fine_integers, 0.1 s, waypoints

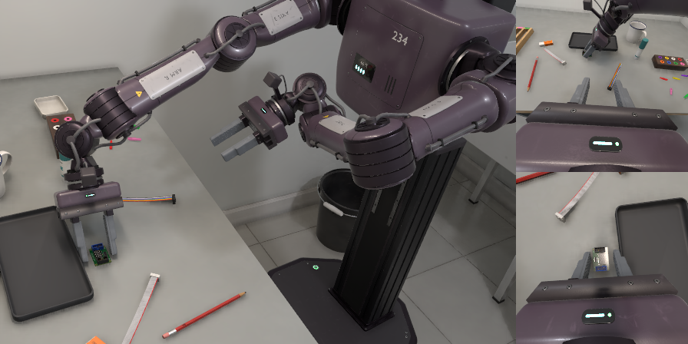R 709 -40 16, 6 57 -82, 100 -10 0, 41. L 435 -80 153, 87 -10 -48, -12 -99 0, 46. Camera 951 664 763, -52 -62 -59, -82 55 14
70921,-3995,1558,-19720,-17844,-6260,4136,43519,-7987,15285,26478,-1530,15682,4552

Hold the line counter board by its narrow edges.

70954,-4044,1545,-19750,-17863,-6267,3546,43607,-8008,15233,26486,-1533,15672,4552
